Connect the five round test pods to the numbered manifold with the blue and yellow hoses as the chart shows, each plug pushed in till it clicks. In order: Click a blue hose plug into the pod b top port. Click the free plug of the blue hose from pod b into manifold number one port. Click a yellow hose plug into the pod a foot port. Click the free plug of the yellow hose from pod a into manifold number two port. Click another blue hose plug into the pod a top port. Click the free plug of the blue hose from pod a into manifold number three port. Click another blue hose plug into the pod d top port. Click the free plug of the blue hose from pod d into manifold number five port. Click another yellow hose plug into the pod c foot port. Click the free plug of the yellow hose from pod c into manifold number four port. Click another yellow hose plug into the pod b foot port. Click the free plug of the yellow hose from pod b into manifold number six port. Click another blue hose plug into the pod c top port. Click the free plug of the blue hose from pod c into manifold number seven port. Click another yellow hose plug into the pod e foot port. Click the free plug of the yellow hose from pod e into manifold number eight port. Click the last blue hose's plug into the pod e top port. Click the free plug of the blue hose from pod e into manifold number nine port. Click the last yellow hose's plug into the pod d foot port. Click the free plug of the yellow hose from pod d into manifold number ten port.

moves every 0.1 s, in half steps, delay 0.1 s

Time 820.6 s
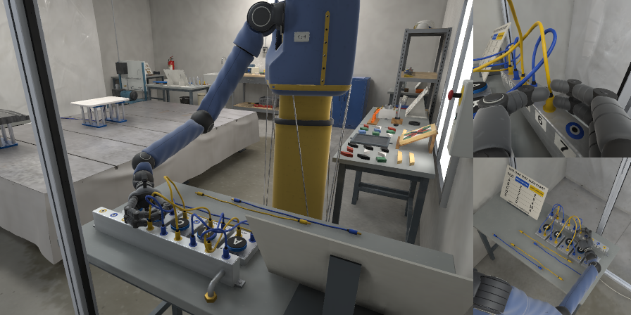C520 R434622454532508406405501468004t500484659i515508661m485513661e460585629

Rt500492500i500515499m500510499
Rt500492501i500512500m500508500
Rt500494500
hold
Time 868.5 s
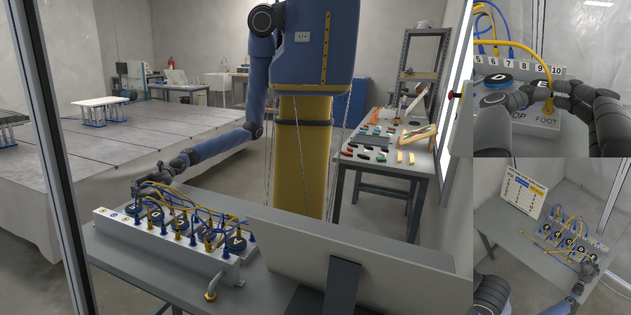C520 R407632517459510409409494540002t500486659i515508660m485512661e526605665

R501524502
R500518500
R501516502
R501508502
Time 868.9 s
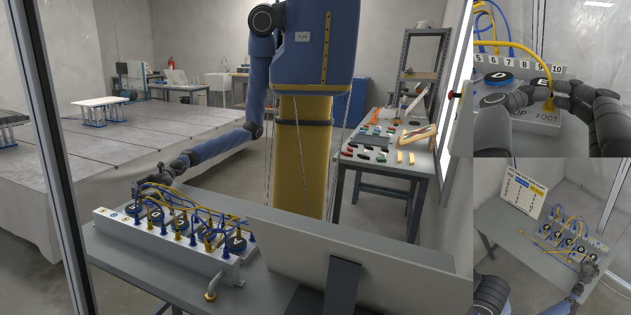C520 R407634517459509409409495540002t500486659i515508660m485512661e525605664

R501498502t500505497i500496498m500494497
R503496501t500504498i500497499m500495498
R503494501
R503496501
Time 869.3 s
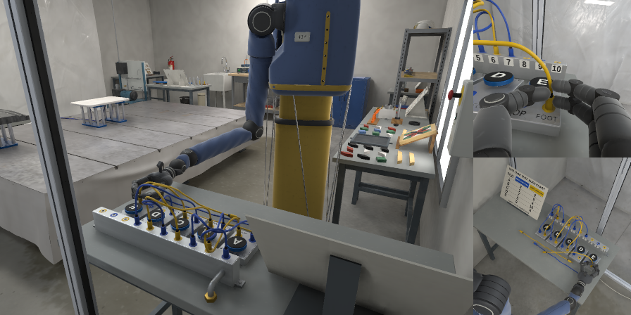C520 R407633517459510409409495540002t500486659i515508660m485512661e526605665

R503500501
Ri500498499m500496498
hold
hold
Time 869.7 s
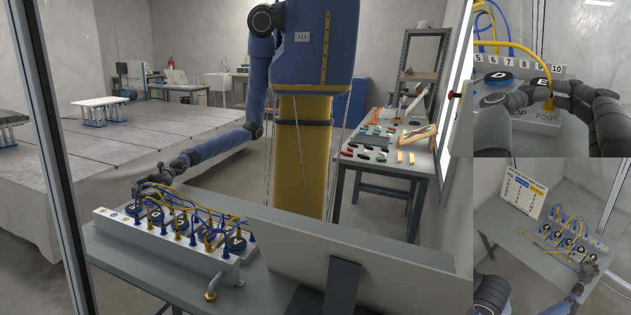C520 R407633517459510409409494540002t500486659i515508660m485512661e526605665

hold
hold
Rt500500498i500502499m500499498
Rt500495500i500509500m500506499
Rt500491501i500513500m500510499
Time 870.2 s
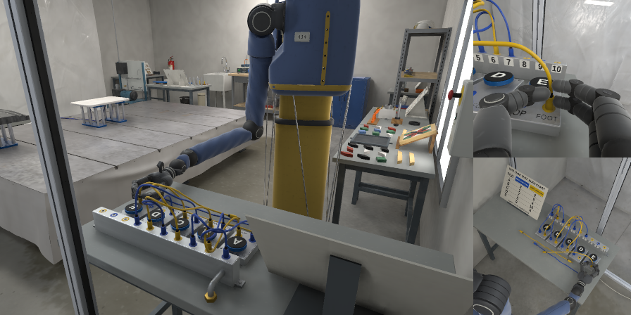C520 R407634517459510409409495540005t500484658i515511660m485513660e526605665

R503498503t500490502i500513501m500510500
Rt500493500i500508500
Rt500498499m500503500
hold
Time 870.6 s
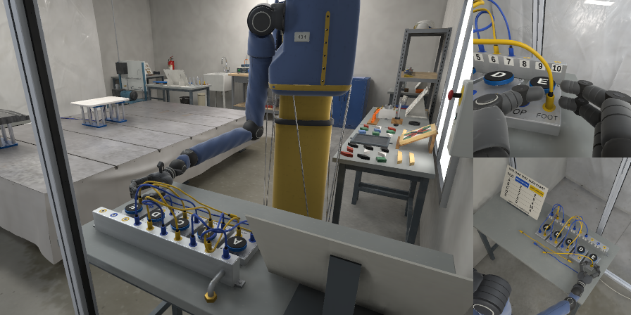C520 R407634517459510409409495540025t500475659i515523660m485523660e526605665

hold
hold
R501498504
R504498505
R505496509
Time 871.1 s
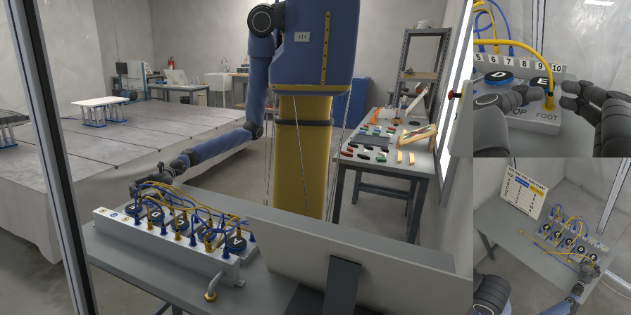C520 R407634517459510409409495540024t500476658i515523660m485523660e526605665

R511492520
R517486532502500499500
R529478543507502496500
R534468545515504493500
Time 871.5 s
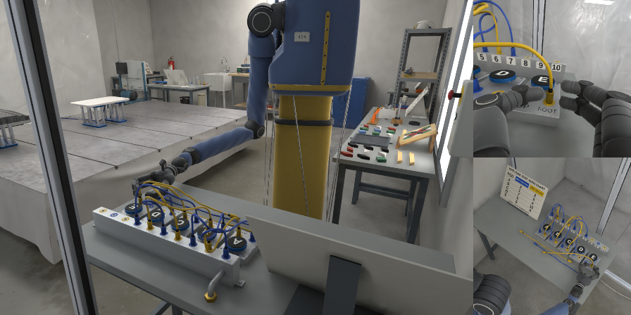C520 R410632523459513410409495541024t500476658i515523660m485523660e530605670

R531468536523506488500
R524472519530508483500
R522472507532510483500
R522470503534510482500
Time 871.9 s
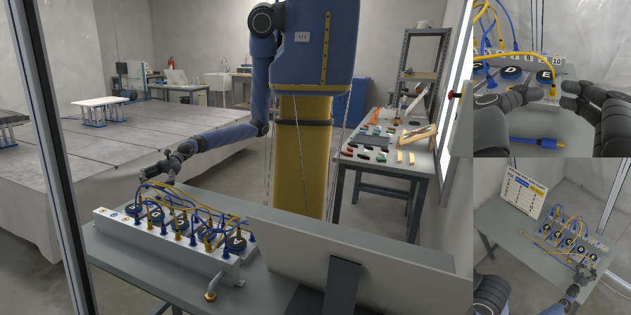C520 R416627528456534417411496545024t500476658i515523660m485523660e535604675

R523466501534512482500
R523464499532514483500
R528464495532514483500
R530462494533516485500
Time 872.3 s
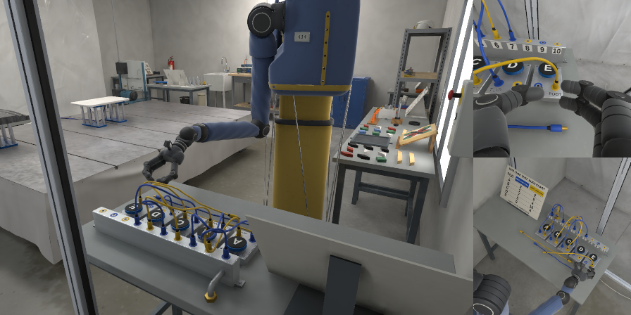C520 R421621529455557431415495552024t500476658i515523660m485523660e535605669

R532462495533518485500e477508451
R538460493530518483500e454506465
R538466493526516485500e425498492
R534474495521516488500e404492509
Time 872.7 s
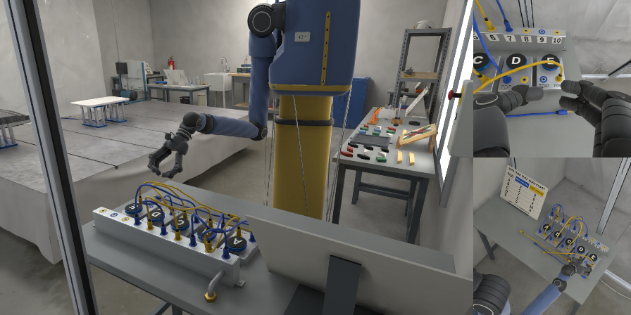C520 R427615528455574450421493561024t500476658i515523660m485523660e527606664

R530478496518514490500e382484519
R535482492515514489500
R537480492513514489500
R541480490513514489500
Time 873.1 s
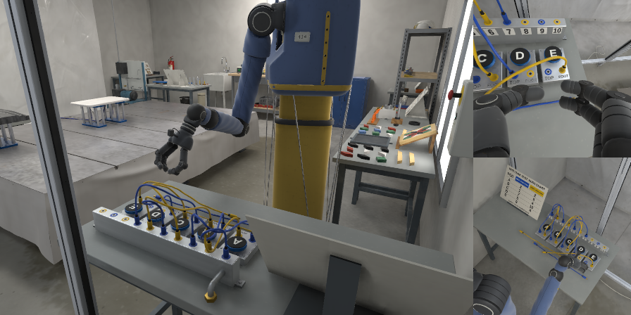C520 R435612528456582463427492568024t500476658i515523660m485523660e498600670

R546478486511516488500e399474471
R562478479509520484500e423482446
R583478470507526478500e459496423
R596480459502528474500e500512413
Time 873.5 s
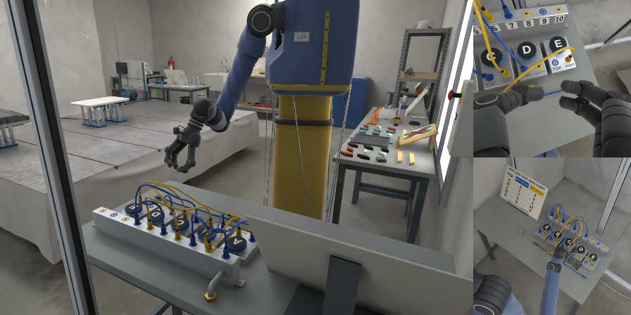C520 R447608524461588475437494578024t500476658i515523660m485523660e476594662

R598486452497528472500e536526414
R598494448493526473500e558532421
R598498446491526473500e564530428
R594504447492526475500
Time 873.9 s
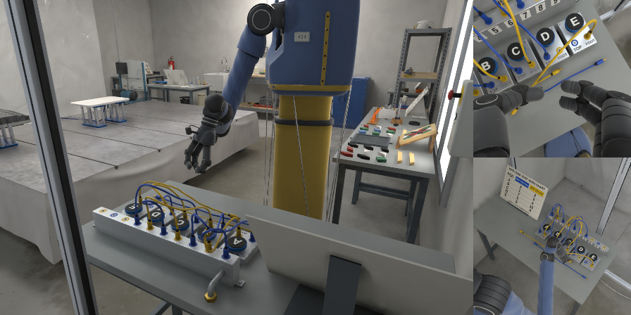C520 R467607514473594478454508588024t500476658i515523660m485523660e483598647

R596510446494528477500
R590524448501528478500
R583542451506526481500
R571564459512528485500
